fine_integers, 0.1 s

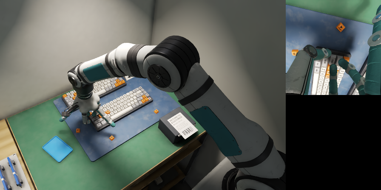R 670 159 73, 0 0 -100, 72 -70 0, 25, tips 0 -21 146, 109 -36 132, 11 16 147, -12 17 147, -108 -35 133. Base. Camera 107 382 895, 48 -45 -75, -63 -77 5
66993,15853,7298,28918,12184,-35,2504,0,-2118,14621,10947,-3578,13226,1141,1575,14659,-1247,1681,14677,-10834,-3538,13323,0,0,0

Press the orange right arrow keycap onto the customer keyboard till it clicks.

67367,20503,7053,30065,9247,-16,2620,0,-2067,14635,11347,-3678,12826,1185,1666,14672,-1224,1734,14638,-11272,-3621,12899,10,8,0
